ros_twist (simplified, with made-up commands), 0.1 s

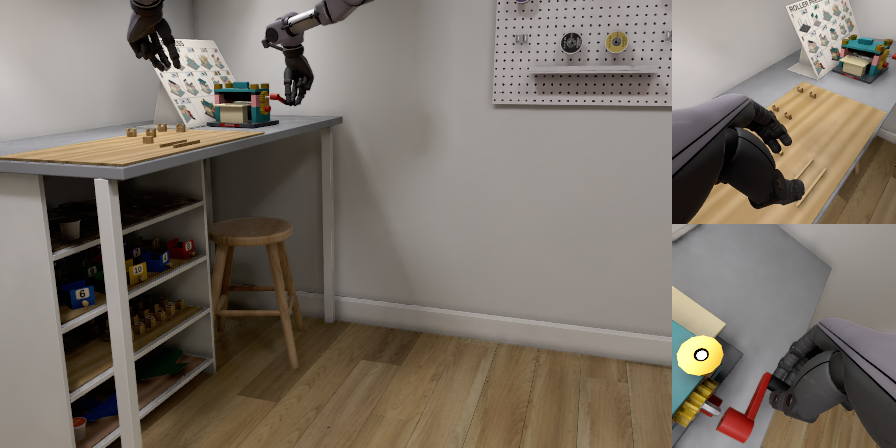R 302 -391 878, -3 35 -94, 18 -92 -35, 11, tips 14 34 124, 22 59 125, 5 60 125, -12 43 56, -28 40 50. L 154 199 996, -12 -41 -91, -98 22 3, 42, tips 15 -19 125, 23 -76 126, 5 -76 125, -11 -40 66, -27 -38 59. Base. Camera -1032 1193 998, 57 -78 -24, -81 -59 -1

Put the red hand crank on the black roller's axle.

right_twist: {linear: {x: 0.015, y: -0.002, z: -0.001}, angular: {x: -0.02, y: 0.07, z: -0.09}}
right_gripper: {position: 0.000}
right_thumb: {thumb_x: 0.016, thumb_y: 0.001, thumb_z: 0.009}
right_index: {index_x: 0.000, index_y: 0.000, index_z: 0.000}
right_middle: {middle_x: 0.000, middle_y: 0.000, middle_z: 0.000}
right_ring: {ring_x: 0.000, ring_y: 0.000, ring_z: 0.000}
right_little: {little_x: 0.000, little_y: 0.000, little_z: 0.000}
left_twist: {linear: {x: 0.000, y: 0.000, z: 0.000}, angular: {x: 0.00, y: 0.00, z: 0.00}}
left_gripper: {position: 0.042}
left_thumb: {thumb_x: 0.000, thumb_y: 0.000, thumb_z: 0.000}
left_index: {index_x: 0.000, index_y: 0.000, index_z: 0.000}
left_middle: {middle_x: 0.000, middle_y: 0.000, middle_z: 0.000}
left_ring: {ring_x: 0.000, ring_y: 0.000, ring_z: 0.000}
left_little: {little_x: 0.000, little_y: 0.000, little_z: 0.000}
cmd_vel: {linear: {x: 0.000, y: 0.000}, angular: {z: 0.00}}
